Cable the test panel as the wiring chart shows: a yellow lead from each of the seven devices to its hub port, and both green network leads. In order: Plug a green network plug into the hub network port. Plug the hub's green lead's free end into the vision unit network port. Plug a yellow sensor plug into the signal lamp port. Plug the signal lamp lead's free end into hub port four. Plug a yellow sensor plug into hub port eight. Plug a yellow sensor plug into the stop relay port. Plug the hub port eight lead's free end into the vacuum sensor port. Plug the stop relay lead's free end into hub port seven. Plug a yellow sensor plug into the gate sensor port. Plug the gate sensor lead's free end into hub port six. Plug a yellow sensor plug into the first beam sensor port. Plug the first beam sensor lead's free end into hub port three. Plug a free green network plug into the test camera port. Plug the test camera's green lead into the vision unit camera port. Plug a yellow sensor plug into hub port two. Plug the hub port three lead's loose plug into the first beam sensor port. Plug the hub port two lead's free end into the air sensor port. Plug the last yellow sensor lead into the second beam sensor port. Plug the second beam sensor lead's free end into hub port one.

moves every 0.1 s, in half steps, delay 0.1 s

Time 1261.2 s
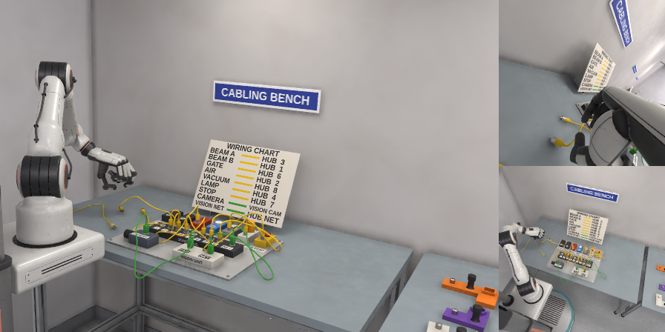C513 R378645728524597496597477510012t524543654i525591657m509562605r486557594l470555585e349532638

R498542500
R501542496
R503536494
R503526494
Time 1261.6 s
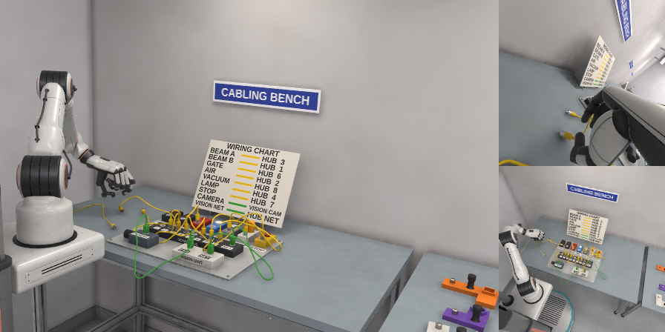C513 R377654729524597494597477506012t524543654i525591657m509562605r486557594l470555585e347538644

R501514496
R501506496
hold
hold
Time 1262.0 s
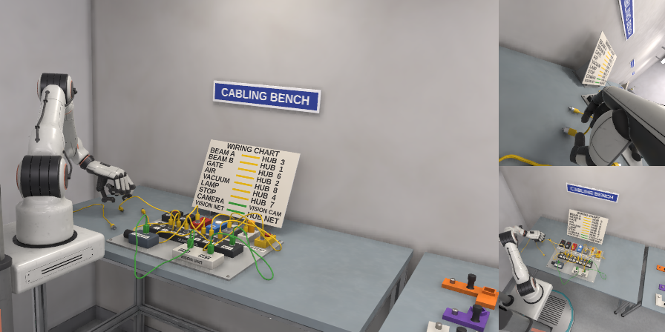C513 R377659729524597494597477506012t524543654i525591657m509562605r486557594l470555585e347540645

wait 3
R500496498
hold
hold
R501498496
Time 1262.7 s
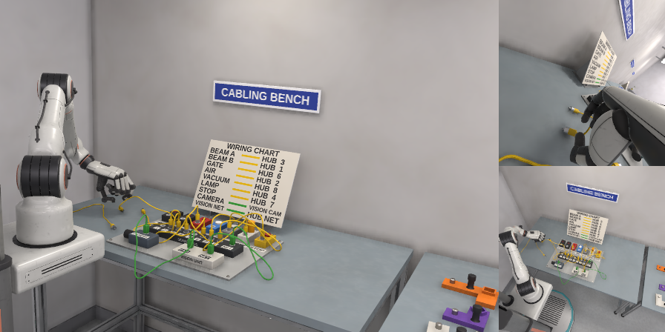C513 R377658729524597495597477506012t524543654i525591657m509562605r486557594l470555585e347539645

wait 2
R502504500
R504512503
R503520505498502502500
R505524507
